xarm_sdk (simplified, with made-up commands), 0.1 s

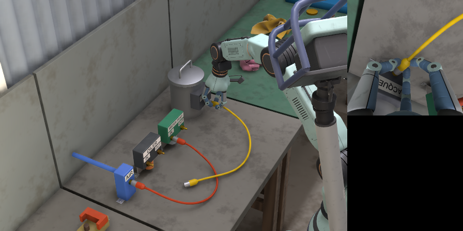R 546 -260 77, 15 -1 -99, -13 99 -3, 17, tips 0 -18 146, 15 10 145, -10 10 145. Base. Camera -289 1318 1347, 44 -67 -60, -86 -52 -5
arm.set_servo_cartesian([546.1, -260.5, 76.8, -178.3, 8.6, -172.4])
arm.set_gripper_position(104)
arm.move_thumb(0.0, -17.9, 145.8)
arm.move_index(14.7, 10.2, 145.5)
arm.move_middle(-10.1, 10.1, 144.8)
base.move(0.0, 0.0, 0.0)

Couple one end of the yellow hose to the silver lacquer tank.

arm.set_servo_cartesian([557.5, -260.6, 77.9, -178.2, 9.3, -172.3])
arm.set_gripper_position(136)
arm.move_thumb(0.0, 12.2, 127.0)
arm.move_index(-19.0, -11.4, 117.3)
arm.move_middle(20.9, -11.6, 116.3)
base.move(-0.2, 0.0, 0.0)
